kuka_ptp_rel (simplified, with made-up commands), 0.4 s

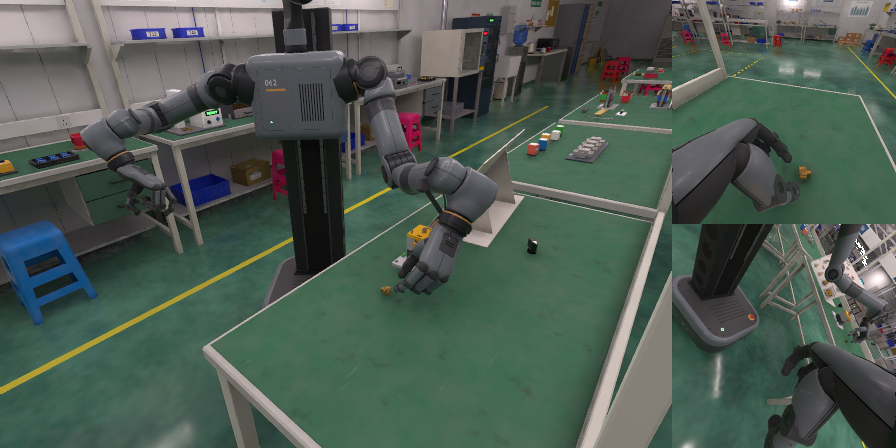R joints -18 68 16 125 98 -82 -82, 399 -367 761, 24 -11 -96, -16 98 -15, 36, tips 17 10 114, 27 82 115, 6 44 74, -13 40 67. L joints 28 17 16 81 45 -87 5, 632 286 720, -19 -56 -81, -98 9 16, 16, tips 17 -23 124, 25 -66 125, 6 -44 74, -13 -40 66. Torso joints 502. Base. Camera 1240 224 1163, -88 -10 -46, -9 100 -5

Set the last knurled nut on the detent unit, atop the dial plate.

R: GRIP(35.9)
L: PTP_REL {A1 -0.16, A2 -0.12, A3 0.07, A4 0.13, A5 0.03, A6 0.31, A7 -0.08}
L: GRIP(15.0)
L: SET_thumb({thumb_x -1.0, thumb_y 2.7, thumb_z 1.0})
L: SET_index({index_x 0.1, index_y -5.8, index_z 1.3})
L: SET_middle({middle_x 0.0, middle_y 0.1, middle_z 1.2})
L: SET_ring({ring_x 0.1, ring_y -0.5, ring_z 1.3})
